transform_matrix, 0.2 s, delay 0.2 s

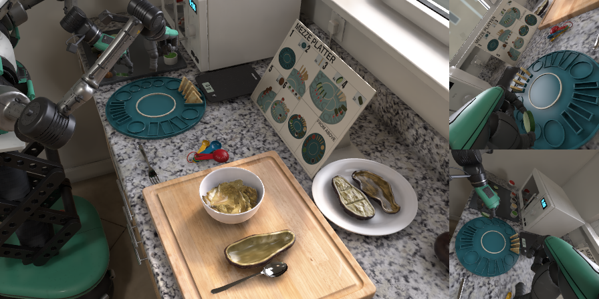R 472 -331 290, 0 0 -100, 50 87 -1, 29, tips 16 16 107, 16 78 108, 6 43 75, -10 41 66, -21 39 59. L 418 -49 107, 14 10 -99, -86 50 -7, 22, tips 14 -21 124, 15 -72 125, 6 -45 64, -10 -43 57, -22 -42 52. Base. Camera 211 -1401 973, 29 68 -67, 92 -39 0
right matrix: -0.867 0.498 -0.003 0.472 0.498 0.867 -0.004 -0.331 0.000 -0.005 -1.000 0.290; gripper: 0.029; thumb: 0.016 0.016 0.107; index: 0.016 0.078 0.108; middle: 0.006 0.043 0.075; ring: -0.010 0.041 0.066; little: -0.021 0.039 0.059
left matrix: -0.483 -0.865 0.136 0.418 -0.862 0.497 0.101 -0.049 -0.155 -0.068 -0.986 0.107; gripper: 0.022; thumb: 0.014 -0.021 0.124; index: 0.015 -0.072 0.125; middle: 0.006 -0.045 0.064; ring: -0.010 -0.043 0.057; little: -0.022 -0.042 0.052
base: 0.000 0.000 0.000

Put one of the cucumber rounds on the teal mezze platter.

right matrix: -0.867 0.498 -0.003 0.472 0.498 0.867 -0.003 -0.330 0.001 -0.005 -1.000 0.290; thumb: 0.015 0.017 0.107; middle: 0.006 0.043 0.074; ring: -0.010 0.041 0.065
left matrix: -0.003 -0.999 0.052 0.394 -0.989 -0.005 -0.148 -0.130 0.148 -0.052 -0.988 0.106; gripper: 0.007; thumb: 0.015 -0.032 0.123; index: 0.016 -0.062 0.123; middle: 0.006 -0.045 0.063; ring: -0.010 -0.043 0.056; little: -0.022 -0.042 0.051
